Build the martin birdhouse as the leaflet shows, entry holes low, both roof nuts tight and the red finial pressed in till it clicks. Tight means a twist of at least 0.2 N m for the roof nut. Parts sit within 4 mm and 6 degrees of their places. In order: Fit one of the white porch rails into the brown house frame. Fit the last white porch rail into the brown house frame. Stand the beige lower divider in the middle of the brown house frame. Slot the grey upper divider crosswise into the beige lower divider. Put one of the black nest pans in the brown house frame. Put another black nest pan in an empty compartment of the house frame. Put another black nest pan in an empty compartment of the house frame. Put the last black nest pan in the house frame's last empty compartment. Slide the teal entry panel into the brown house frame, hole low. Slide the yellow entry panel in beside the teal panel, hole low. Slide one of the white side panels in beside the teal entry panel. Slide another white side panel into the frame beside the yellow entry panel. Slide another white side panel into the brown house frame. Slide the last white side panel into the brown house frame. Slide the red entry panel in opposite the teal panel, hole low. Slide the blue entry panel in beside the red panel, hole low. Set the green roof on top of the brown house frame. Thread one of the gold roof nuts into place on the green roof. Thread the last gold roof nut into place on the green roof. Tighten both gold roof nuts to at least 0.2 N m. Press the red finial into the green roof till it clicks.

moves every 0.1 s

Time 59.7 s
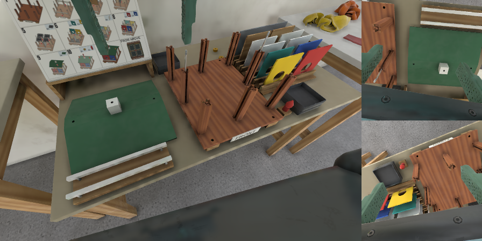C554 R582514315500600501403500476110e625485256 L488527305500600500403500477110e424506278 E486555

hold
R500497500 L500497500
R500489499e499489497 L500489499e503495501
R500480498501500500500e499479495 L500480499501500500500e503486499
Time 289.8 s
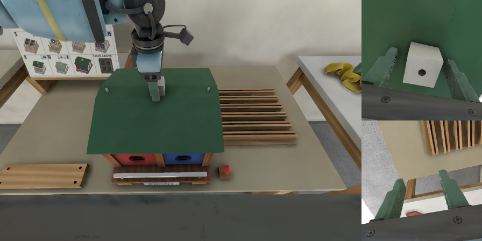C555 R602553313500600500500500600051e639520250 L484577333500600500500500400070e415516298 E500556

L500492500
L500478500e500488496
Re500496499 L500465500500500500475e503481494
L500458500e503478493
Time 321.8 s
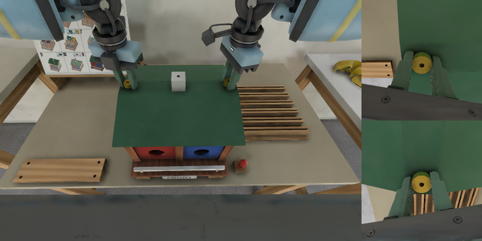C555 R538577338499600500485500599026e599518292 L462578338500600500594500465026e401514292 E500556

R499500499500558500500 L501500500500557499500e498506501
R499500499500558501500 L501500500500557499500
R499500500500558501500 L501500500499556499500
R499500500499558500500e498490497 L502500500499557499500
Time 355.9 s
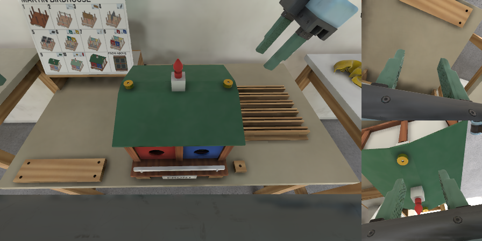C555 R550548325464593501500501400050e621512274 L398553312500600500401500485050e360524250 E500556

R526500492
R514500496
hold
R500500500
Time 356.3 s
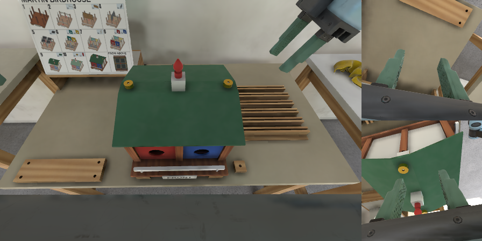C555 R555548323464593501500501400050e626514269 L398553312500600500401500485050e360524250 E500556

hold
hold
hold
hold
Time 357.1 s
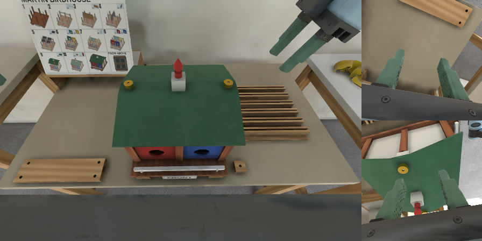C555 R555548323465594500500500400050e626514269 L398553312500600500401500485050e360524250 E500556

done
